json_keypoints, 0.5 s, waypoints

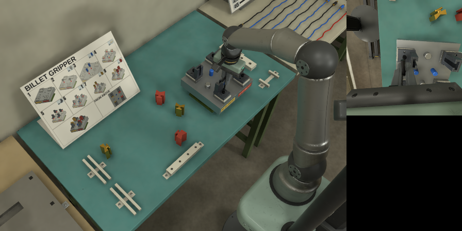R 464 -111 199, 0 0 -100, 99 15 0, 6. Base. Camera -17 663 1251, 40 -40 -82, -71 -71 0
{"arm": {"points": [464.1, -110.8, 318.5, 451.1, -112.6, 198.6, 476.3, -108.7, 198.5]}, "base": [0.0, 0.0, 0.000]}

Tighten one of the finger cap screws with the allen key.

{"arm": {"points": [465.1, -109.9, 314.1, 454.9, -112.9, 194.2, 474.2, -106.9, 194.1]}, "base": [0.0, -0.1, 0.000]}
